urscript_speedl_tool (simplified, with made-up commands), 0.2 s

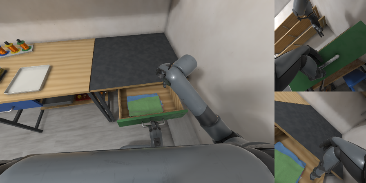R 147 487 404, 0 100 0, -24 0 97, 90, tips 16 -7 124, 28 100 125, 6 100 125, -13 40 67. L 105 667 169, -11 67 73, 13 74 -66, 28, tips 17 -25 124, 26 -69 125, 6 -68 125, -13 -40 67. Base. Head -3 57. Camera 1390, 0 84 54, 100 0 0

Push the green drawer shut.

right: speedl(in_tool([0.000, 0.000, 0.000, 0.00, 0.00, 0.00]), a=5)
right: rq_move(16)
right: set_thumb([0.000, 0.000, 0.000])
right: set_index([0.000, 0.000, 0.000])
right: set_middle([0.000, 0.000, 0.000])
right: set_ring([0.000, 0.000, 0.000])
left: speedl(in_tool([0.001, -0.001, 0.022, 0.00, 0.00, 0.00]), a=5)
left: rq_move(182)
left: set_thumb([0.000, 0.000, 0.000])
left: set_index([0.000, 0.000, 0.000])
left: set_middle([0.000, 0.000, 0.000])
left: set_ring([0.000, 0.000, 0.000])
set_base([0.000, 0.000, 0.00])
set_head([0.00, 0.00])
